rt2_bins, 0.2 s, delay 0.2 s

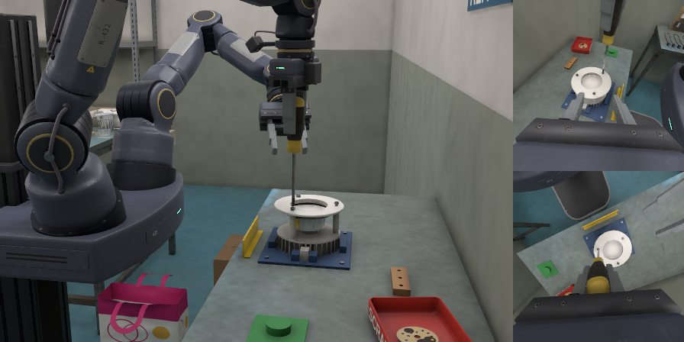R 432 -24 253, 1 0 -100, 33 94 1, 29. L 405 129 182, 22 -79 -57, -96 -27 0, 52. Base. Camera 543 -1013 415, -17 95 -24, 98 18 0

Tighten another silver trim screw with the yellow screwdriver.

0 128 128 127 128 128 194 255 128 128 128 128 128 128 134 128 128 128
